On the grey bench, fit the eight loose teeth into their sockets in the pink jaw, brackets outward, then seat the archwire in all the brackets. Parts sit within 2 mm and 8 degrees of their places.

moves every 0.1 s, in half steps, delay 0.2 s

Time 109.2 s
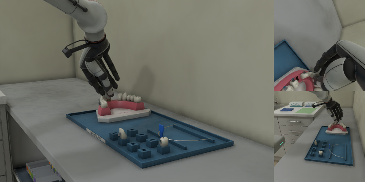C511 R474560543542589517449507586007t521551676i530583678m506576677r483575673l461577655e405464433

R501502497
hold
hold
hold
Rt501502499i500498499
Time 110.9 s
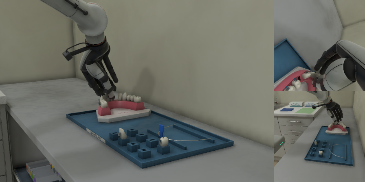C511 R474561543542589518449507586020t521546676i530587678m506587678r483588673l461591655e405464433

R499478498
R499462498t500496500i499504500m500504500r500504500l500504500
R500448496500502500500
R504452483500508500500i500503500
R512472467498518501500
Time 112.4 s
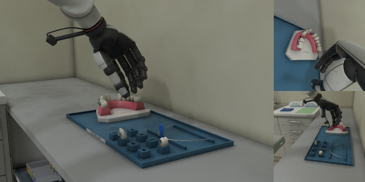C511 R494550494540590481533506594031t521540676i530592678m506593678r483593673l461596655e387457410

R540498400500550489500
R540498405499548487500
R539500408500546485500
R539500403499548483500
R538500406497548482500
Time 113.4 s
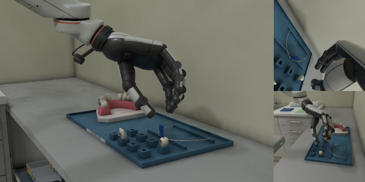C511 R513552445532582453592486538031t521540676i530592678m506593678r483593673l461596655e385457408

R500530496497502497500
R497516499
R497508499
hold
hold
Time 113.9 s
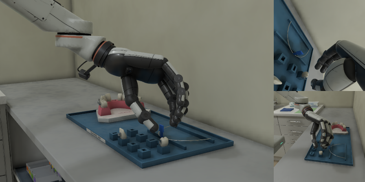C511 R514558443533580450592484535031t521540676i530592678m506593678r483593673l461596655e389457411

hold
R500498500
R500500500
R500506500
R500512500
R499520498
R499522498
R499522498
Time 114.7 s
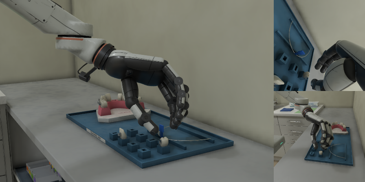C511 R514560443533580450592484535031t521540676i530592678m506593678r483593673l461596655e390457412

R498520501
R497516499
R499510498
R499504498
R499502498r500499500l500498500
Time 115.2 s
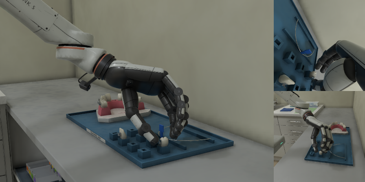C511 R514566443533580450592484535031t521540676i530592678m506593678r483593673l461596655e393458413

Rt500504500i500498500m500499500
R497500497t500503500i500497500m500497500r500498500l500497500
R495498498t500501500i500499500m500499500r500497500
R495498498t500504499i500498499m500499499l500498500
Ri500498499m500499499
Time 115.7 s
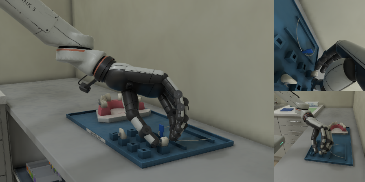C511 R513567443533580450592484535026t522543676i530590678m506591678r483591673l461593655e393458413

Rt500501500i500499500m500498500
Ri500501500m500501500r500497500l500497500
Rt500501500i500499500
Rt500503499m500500501
R499496498m500499500
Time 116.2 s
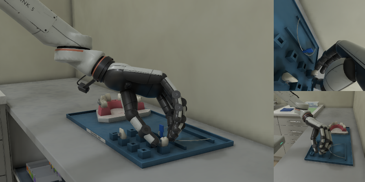C511 R513567443533580450592484535023t521544676i530589677m506590677r483589673l461591655e393457413

R499494498m500499500r500499500l500499500
R499488498t501500500
R500484500t500499501
R500478500
R499476498t500501500
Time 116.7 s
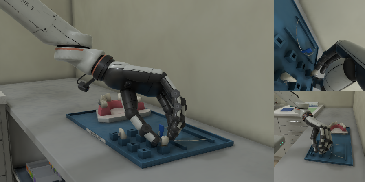C511 R513565443533580450592484535022t522546675i530589678m506590677r483586672l461589655e391457412

R499472498m500499500r500501500l500501500
R499470498t500502499i500499500
R499474498t500501501i500499501m500499501
R500486500t500499501i500502501m500501501
R500496500t500503500i500499500m500499500
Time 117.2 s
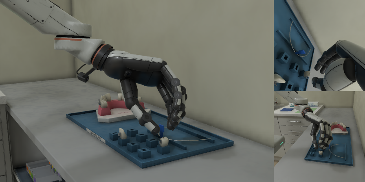C511 R513558443533580450592484535020t522547676i530588678m506589677r483586672l461589655e388457410

Rt500501500i500497500m500496500
R499498498t500502500i500497500m500499500
R500498500t500499500i500500499m500501500r500501500l500501500
R500500500t500496500i500504500m500504500r500504500l500504500
R500502500t500493500i500506500m500505500r500506500l500506500
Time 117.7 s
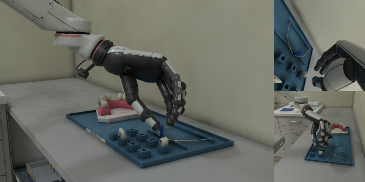C511 R513557443533580450592484535017t522548676i530586678m506587678r483587672l461589655e388457410

R502502499t500493500i500505500r500505500l500505500
R502502499i500503500
R500502500
R500502500
hold
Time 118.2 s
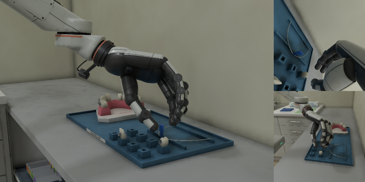C511 R514558443533580450592484535030t521540676i530592678m506593678r483593673l461596655e389457411

hold
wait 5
R498500501
hold
hold
hold
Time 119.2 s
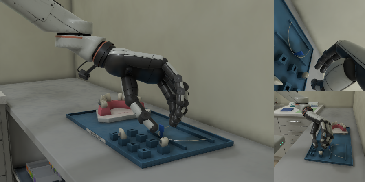C511 R514558444533580450592484535031t521540676i530592678m506593678r483593673l461596655e389457411

R500506496
R500512496
R498520496
R499522498
R499524498
R499522498
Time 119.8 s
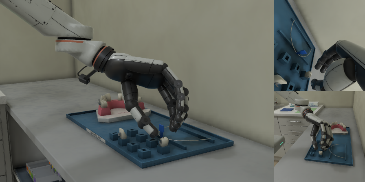C511 R514562443533580450592484535031t521540676i530592678m506593678r483593673l461596655e391457412

R499516498
R499510498
R499506498
Rt500502500i500498500m500498500r500498500l500498500
R497500499t500504500m500499500
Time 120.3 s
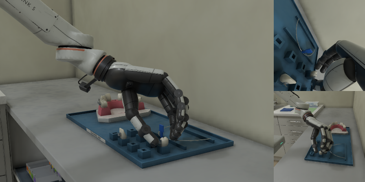C511 R514567443533580450592484535031t521540676i530592678m506593678r483593673l461596655e393458413

R497500497t500502500m500498500l500497500
R497500497r500498500
R497498497t500504499i500498499m500498499
hold
Rt500500501i500499500m500498500
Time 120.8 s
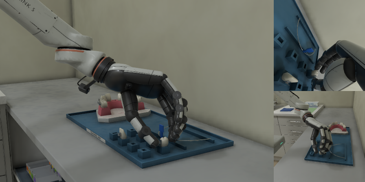C511 R513567443533580450592484535025t522543676i530590678m506590678r483590672l461593655e393458413

Rt500499500i500501500m500500501r500496500l500496500
Rt500502499i500499500m500499500
Rt500504499i500498500r500496500l500496500
R499496498
R499494498m500499500
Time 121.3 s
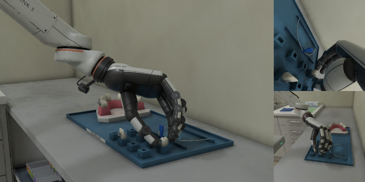C511 R513567443533580450592484535022t521546676i530589677m506589678r483586672l460589655e393458413

R500490500
R500484500
R497478499r500499500l501499500
R497474499t501503500
R499474498i500498500
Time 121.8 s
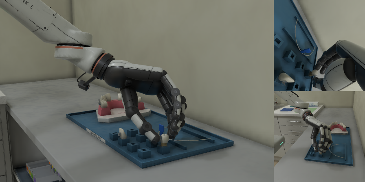C511 R513564443533580450592484535020t521546676i530589678m506588678r483585672l460587655e392457413

R500472500m500499500
R499474498i499496499r500499500l500499500
R500478500t500503499m500498500
R500486500r500499500
Ri500496499l500499500
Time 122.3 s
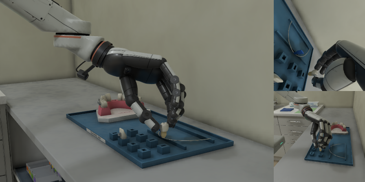C511 R513557443533580450592484535019t521547676i530589678m506587678r483583672l461586655e388457410

hold
hold
R497486503
R491474515500502500500
R479464537502506499500
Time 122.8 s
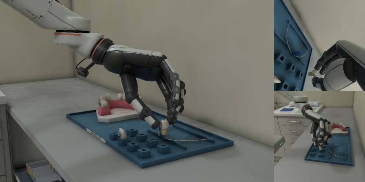C511 R513555443533580450592484535018t521547676i530588678m506586677r483583672l461585655e387457410

R468466563502510499500
R457476588500514500500
R448494604500518500500
R447502611500520500500
R445502612502520499500
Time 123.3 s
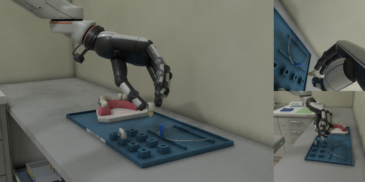C511 R503549462529580448595482525018t521547676i530588678m506586677r483583672l461585655e390457415

R442502615503520501500
R443502613501518502500
R446502609500518500500
R444500610502518499500
R444500610502518499500
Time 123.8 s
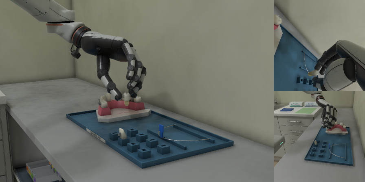C511 R490549490521581445598481509018t521547676i530588678m506586677r483583672l461585655e397462432

R444502610503518501500
R448502604501518502500
R453500594500516500500
R461502573500512500500
R475504548500508500500
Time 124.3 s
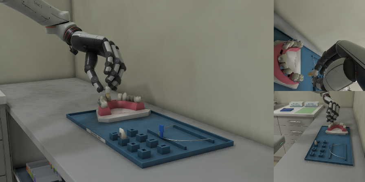C511 R474549523512581443597479490018t521547676i530588678m506586677r483583672l461585655e400479462

R490510522502506499500
R496520506
R500520500
R499518498
hold
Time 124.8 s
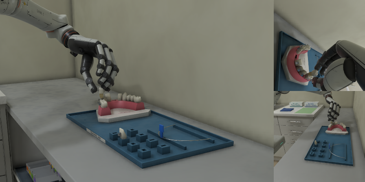C511 R470553530509582443597479486018t521547676i530588678m506586677r483583672l461585655e401486470

R501502497
hold
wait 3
R498496496t502504499
hold
hold
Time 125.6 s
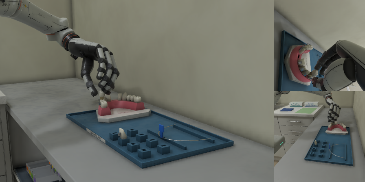C511 R470554530509582443597479486018t521547676i530588678m506586677r483583672l461585655e401486470

hold
hold
R498502496500502500500
R498506496499502498500
R500508496
R498508496
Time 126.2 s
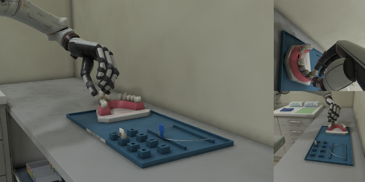C511 R470555530509582443597479485018t522547676i530588678m506586677r483583672l461585655e401487470

R498508496
R499510498
R499510498
R499510498
R500508496
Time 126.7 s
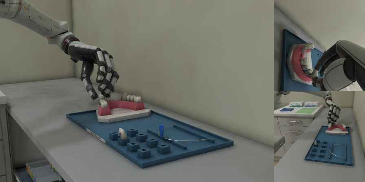C511 R470558530509581443597478485018t522547676i530588678m506586677r483583672l461585655e401487471

R500508496
R499506498
R499504498
R499502498
Rt500503499
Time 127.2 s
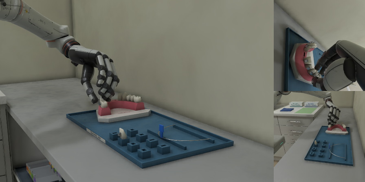C511 R470560529509581443596478485018t522547676i530588678m506586678r483583672l461585655e401488471

hold
Rt500502500
hold
Ri500497500
Rt500502500i500499500
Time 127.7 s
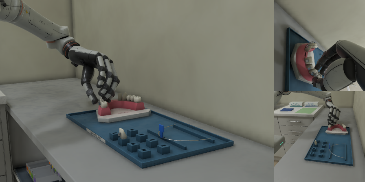C511 R470561529510581443596478485019t521547676i530588678m506587678r483583672l461585655e401488471

Rt500500499i500501500m500499500
Rt500499500m500501500r500501500l500501500
Rt500498500i500502500m500502500r500502500l500502500
Rt500498500i500502500m500503500r500503500l500503500
Rt500497500i500503500m500504500r500504500l500504500
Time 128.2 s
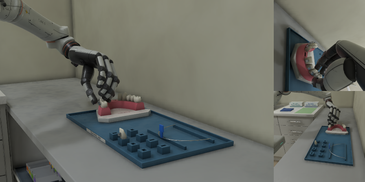C511 R470561529510581443597478485021t521546676i530589678m506587678r483583672l461585655e401488471

Ri500501500r500507500l500507500
Rt500498500m500502500r500507500l500508500
hold
Rt501499500
Rt501497500i500502500m500502500r500502500l500502500
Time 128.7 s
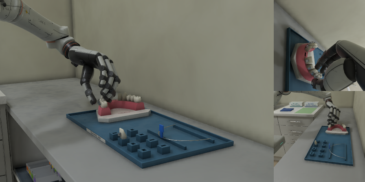C511 R470561529510581443597478485028t521542676i530592678m506592678r483592672l461595655e401488471

hold
R498496496
hold
R499490498
R499480498
R501464497503502501500t500504500i500495500m500495500r500495500l500495500
